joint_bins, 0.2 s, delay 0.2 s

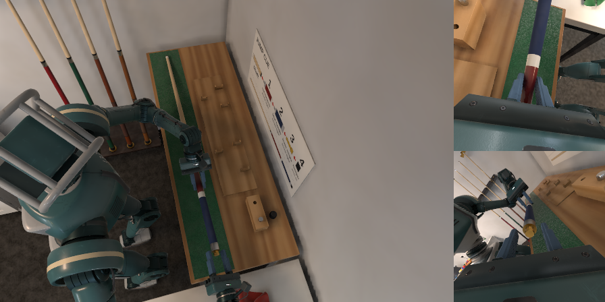R joints 13 61 -25 92 -33 76 -64, 395 -238 119, -1 99 -11, 85 -5 -52, 48. L joints 42 31 -46 115 73 -84 153, 394 26 95, 0 -58 -81, -100 0 -1, 24. Torso joints 385. Base. Camera 325 -412 1217, 16 44 -88, 97 -25 5

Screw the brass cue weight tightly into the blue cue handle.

122 117 144 128 115 135 51 111 127 128 128 128 128 129 128 2 129 128 128 128
